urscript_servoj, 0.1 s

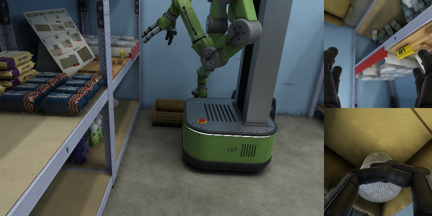R joints 87 -8 4 66 160 73 121, 96 -450 91, 0 0 -100, 66 -75 0, 0, tips 18 27 96, 18 -2 120, -18 54 147, -18 -54 146. L joints -41 -24 58 110 133 133 27, 392 -85 610, 46 -43 -78, 79 59 13, 126, tips 18 74 147, 18 -74 147, -18 -74 147, -18 74 147. Torso joints 267. Base. Camera 297 1319 817, 4 -92 -39, -100 -5 3
servoj([1.5115, -0.1466, 0.0782, 1.1533, 2.7879, 1.2791, 2.1164]) # right
rq_move(255) # right
set_thumb([0.018, 0.027, 0.096]) # right
set_index([0.018, -0.002, 0.120]) # right
set_middle([-0.018, 0.054, 0.147]) # right
set_ring([-0.018, -0.054, 0.146]) # right
servoj([-0.7192, -0.4252, 1.0123, 1.9272, 2.3161, 2.3183, 0.4764]) # left
rq_move(0) # left
set_thumb([0.018, 0.074, 0.147]) # left
set_index([0.018, -0.074, 0.147]) # left
set_middle([-0.018, -0.074, 0.147]) # left
set_ring([-0.018, 0.074, 0.147]) # left
set_torso([0.267])
set_base([0.000, 0.000, 0.0000])

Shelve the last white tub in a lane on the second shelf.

servoj([1.5116, -0.1365, 0.0702, 1.1378, 2.7947, 1.2604, 2.1224]) # right
set_thumb([0.018, 0.028, 0.099]) # right
set_index([0.018, -0.011, 0.110]) # right
set_ring([-0.018, -0.055, 0.146]) # right
set_middle([-0.018, -0.073, 0.147]) # left
